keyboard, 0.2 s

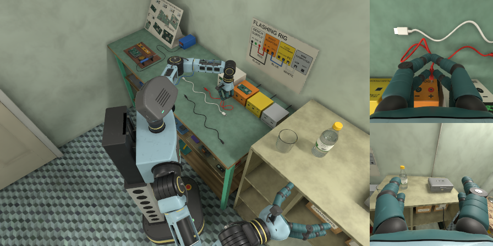R 282 686 206, 92 7 39, 40 -18 -90, 112, tips 19 -66 131, 19 66 131, -19 66 131, -19 -66 131. L 173 1101 1026, -7 100 -6, -60 1 80, 0, tips 19 4 131, 19 -5 133, -19 -9 131, -19 11 131. Base. Camera 1157, -6 80 60, 100 7 0

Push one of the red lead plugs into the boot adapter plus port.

-
